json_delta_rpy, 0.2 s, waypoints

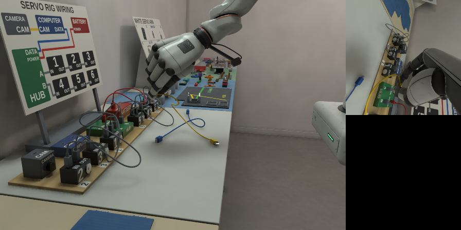R 646 -27 161, 62 -24 -75, 37 93 0, 0, tips 30 55 176, 31 86 179, 8 53 98, -14 52 85, -30 52 79. Base. Camera 401 829 344, 21 -94 -28, -98 -22 1

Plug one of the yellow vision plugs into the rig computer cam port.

{"arm": {"position": {"x": 0.1, "y": -0.1, "z": -0.2}, "rotation": {"roll": 0.1, "pitch": 0.0, "yaw": 0.0}, "thumb": {"thumb_x": 2.6, "thumb_y": 14.1, "thumb_z": -5.1}, "index": {"index_x": -0.9, "index_y": -14.7, "index_z": -4.9}, "ring": {"ring_x": -0.1, "ring_y": -0.7, "ring_z": 0.6}, "little": {"little_x": 0.9, "little_y": 0.1, "little_z": 0.0}}, "base": {"forward": -0.2, "left": 34.3, "turn_left": 0.0}}
